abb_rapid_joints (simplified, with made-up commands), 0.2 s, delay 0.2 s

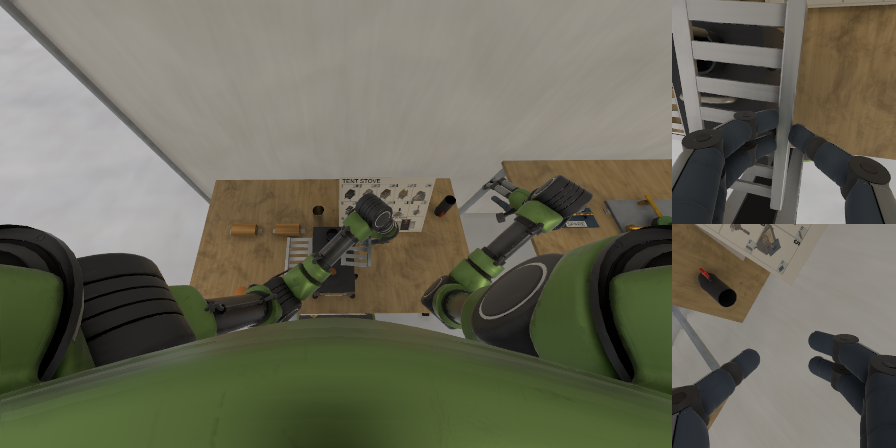R joints 46 8 118 0 -103 -79, 486 -514 443, 74 14 -66, 46 61 65, 40, tips 0 -29 146, 12 28 147, -12 28 146. L joints -49 8 103 20 -90 138, 362 -124 317, 2 20 -98, -7 -98 -20, 5, tips 0 11 144, 12 -11 147, -12 -11 147. Torso joints 738. Base. Head 0 66. Camera 93 -2 1070, 41 0 -91, 0 -100 0
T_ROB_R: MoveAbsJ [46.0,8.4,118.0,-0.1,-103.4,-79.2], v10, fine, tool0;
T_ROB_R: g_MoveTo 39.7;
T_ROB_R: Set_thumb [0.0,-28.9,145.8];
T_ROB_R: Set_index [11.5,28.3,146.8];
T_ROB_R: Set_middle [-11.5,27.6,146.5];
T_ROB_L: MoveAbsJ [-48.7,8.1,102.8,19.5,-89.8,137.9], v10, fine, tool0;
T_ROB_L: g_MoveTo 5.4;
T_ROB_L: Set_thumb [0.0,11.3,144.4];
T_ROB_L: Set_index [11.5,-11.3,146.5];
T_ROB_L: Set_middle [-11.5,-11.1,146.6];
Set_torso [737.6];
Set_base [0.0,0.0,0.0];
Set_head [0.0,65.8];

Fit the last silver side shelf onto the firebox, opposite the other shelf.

T_ROB_R: MoveAbsJ [45.9,8.4,118.1,-0.2,-103.4,-79.2], v10, fine, tool0;
T_ROB_R: g_MoveTo 39.6;
T_ROB_R: Set_thumb [0.0,-28.8,145.9];
T_ROB_R: Set_index [11.5,28.7,146.7];
T_ROB_R: Set_middle [-11.5,27.5,146.3];
T_ROB_L: MoveAbsJ [-56.1,9.6,89.9,15.4,-74.8,145.3], v300, fine, tool0;
T_ROB_L: g_MoveTo 0.0;
T_ROB_L: Set_thumb [0.0,-15.9,130.0];
T_ROB_L: Set_index [11.5,13.1,133.6];
T_ROB_L: Set_middle [-11.5,13.7,132.7];
